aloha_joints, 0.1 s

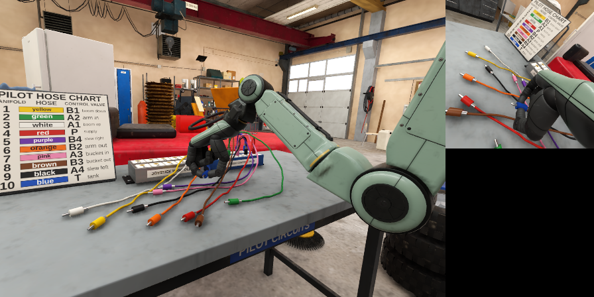R joints 2 10 116 16 -93 -14, 585 65 912, -5 7 -100, 94 34 -2, 2, tips 18 39 129, 25 65 132, 8 55 76, -14 52 67. Torso joints 650. Camera 133 435 1100, 71 -68 -18, -69 -73 4
[0.026, 0.178, 2.028, 0.277, -1.630, -0.246, 0.02, 0.018, 0.039, 0.129, 0.025, 0.065, 0.132, 0.008, 0.055, 0.076, -0.014, 0.052, 0.067, 0.650]

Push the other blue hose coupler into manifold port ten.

[0.116, 0.077, 2.081, 0.451, -1.645, -0.231, 0.00, 0.025, 0.061, 0.118, 0.030, 0.043, 0.118, 0.008, 0.055, 0.075, -0.014, 0.052, 0.067, 0.650]
